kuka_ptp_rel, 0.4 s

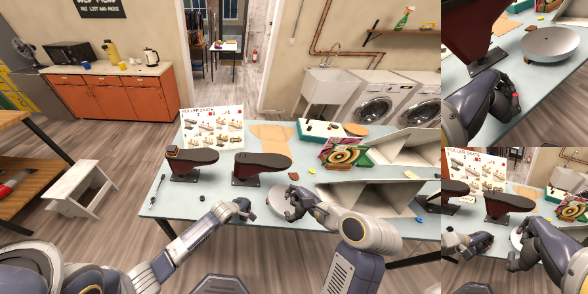R joints 2 -3 19 139 25 -98 12, 363 -196 240, 9 40 -91, 98 -21 0, 29, tips 16 17 107, 16 77 107, 6 43 74, -10 40 66, -21 39 59. L joints 3 11 -47 78 10 -43 32, 421 -103 4, -12 -37 -92, -95 30 0, 1, tips 18 -34 106, 19 -58 108, 7 -44 66, -9 -40 58, -21 -40 53. Torso joints 691. Base. Camera 115 6 737, 72 6 -69, 8 -100 0

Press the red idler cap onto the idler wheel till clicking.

R: GRIP(28.8)
L: PTP_REL {A1 2.71, A2 -3.68, A3 1.60, A4 13.21, A5 -1.58, A6 -10.79, A7 -1.81}
L: GRIP(0.0)
L: SET_middle({middle_x 0.0, middle_y 0.0, middle_z -1.4})
L: SET_ring({ring_x -0.9, ring_y -1.0, ring_z -1.7})
L: SET_little({little_x -0.2, little_y -0.4, little_z -1.1})
